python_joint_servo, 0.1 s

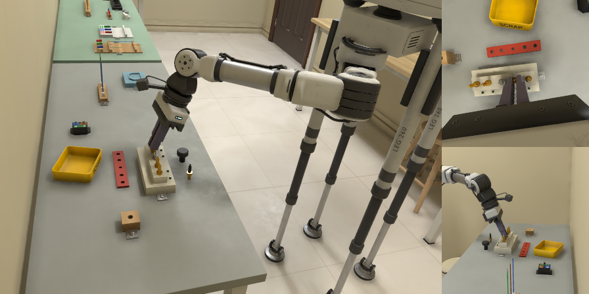R joints -34 103 91 100 -85 -72 129, 815 -167 69, 37 -11 -92, -29 -96 0, 6. Torso joints 523. Camera 1245 510 590, -59 -60 -54, -76 64 11
arm.servo_j([-0.598, 1.805, 1.587, 1.739, -1.492, -1.263, 2.246])
arm.gripper.move(0.006)
torso.move(0.523)

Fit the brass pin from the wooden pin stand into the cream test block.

arm.servo_j([-0.598, 1.797, 1.595, 1.742, -1.481, -1.257, 2.241])
arm.gripper.move(0.000)
